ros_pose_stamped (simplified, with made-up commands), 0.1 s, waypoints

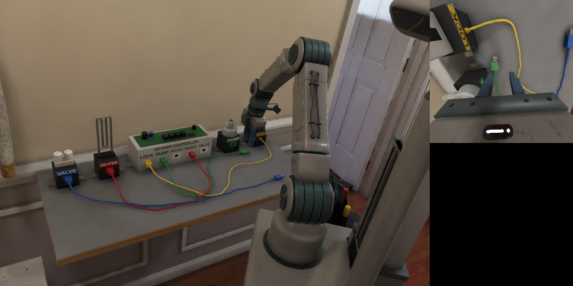R 258 -498 76, 9 1 -100, -57 82 -4, 35. Base. Camera 186 769 779, 14 -85 -50, -97 -21 10
pose: {position: {x: 0.2578, y: -0.4979, z: 0.0757}, orientation: {x: -0.299, y: 0.953, z: -0.009, w: 0.043}}
gripper: {position: 0.0347}
base: {forward: 0.0000, left: 0.0000, turn_left: 0.000}

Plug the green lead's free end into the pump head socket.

pose: {position: {x: 0.2528, y: -0.5152, z: 0.0602}, orientation: {x: -0.233, y: 0.971, z: -0.012, w: 0.056}}
base: {forward: 0.0000, left: 0.0000, turn_left: 0.001}
